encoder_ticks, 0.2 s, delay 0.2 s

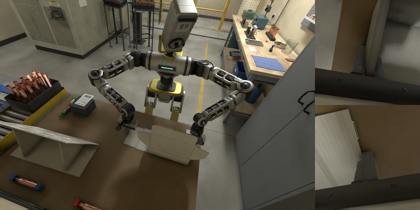R joints 82 39 -98 100 80 -82 68, 438 -175 833, 0 -8 -100, -11 -99 8, 0. L joints 99 51 -123 109 63 -50 65, 492 224 844, 42 -5 -91, -11 -99 0, 9. Torso joints 384. Base. Camera 956 59 1630, -71 -8 -70, -18 98 7
2986,2497,928,3185,2958,1113,2827,0,3178,2623,650,3288,2760,1476,2785,9,384,0,0,2048

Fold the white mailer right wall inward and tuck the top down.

2954,2605,998,3227,3028,1225,2735,0,3163,2621,645,3281,2737,1489,2797,6,383,0,0,2048
